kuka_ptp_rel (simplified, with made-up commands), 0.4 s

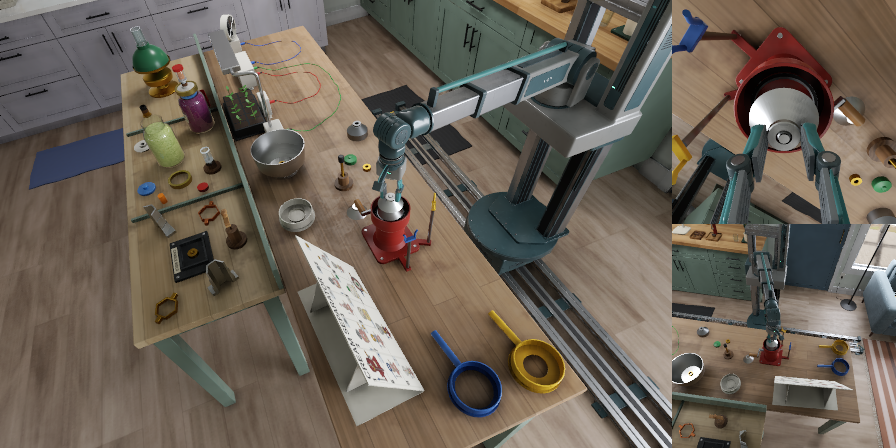R joints -15 100 163 168 0 -100 -29, 801 206 224, 0 0 -100, 70 -71 0, 31. Torso joints 629. Camera 1167 917 1071, -16 -62 -77, -93 36 -9

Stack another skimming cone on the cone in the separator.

PTP_REL {A1 -0.05, A2 -1.40, A3 -2.3, A4 -2.3, A5 -0.16, A6 1.82, A7 0.53}
GRIP(44.1)
